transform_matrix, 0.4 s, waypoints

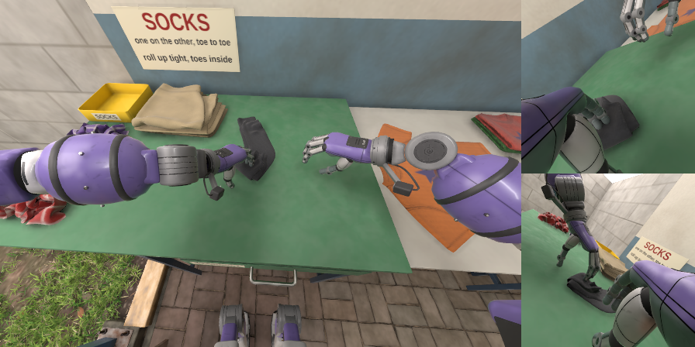R 457 -150 902, 20 37 -91, 43 80 42, 41, tips 15 19 124, 21 75 125, 4 75 125, -13 76 122. L 466 58 848, 14 -11 -98, -79 58 -18, 73, tips 15 -3 124, 21 -91 125, 4 -91 125, -13 -91 122. Base. Head 0 55. Camera 166 0 1277, 57 0 -82, 0 -100 0
right matrix: -0.880 0.429 0.204 0.457 0.475 0.799 0.369 -0.150 -0.005 0.422 -0.907 0.902; gripper: 0.041; thumb: 0.015 0.019 0.124; index: 0.021 0.075 0.125; middle: 0.004 0.075 0.125; ring: -0.013 0.076 0.122
left matrix: -0.590 -0.794 0.145 0.466 -0.807 0.580 -0.107 0.058 0.001 -0.180 -0.984 0.848; gripper: 0.073; thumb: 0.015 -0.003 0.124; index: 0.021 -0.091 0.125; middle: 0.004 -0.091 0.125; ring: -0.013 -0.091 0.122
base: 0.000 0.000 0.000
head: -0.001 0.961

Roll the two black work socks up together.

right matrix: -0.880 0.429 0.204 0.458 0.475 0.799 0.369 -0.150 -0.005 0.422 -0.907 0.902
left matrix: -0.590 -0.794 0.145 0.466 -0.807 0.581 -0.107 0.058 0.001 -0.180 -0.984 0.848; gripper: 0.070; thumb: 0.015 -0.005 0.124; index: 0.021 -0.089 0.125; middle: 0.004 -0.089 0.125; ring: -0.013 -0.089 0.122
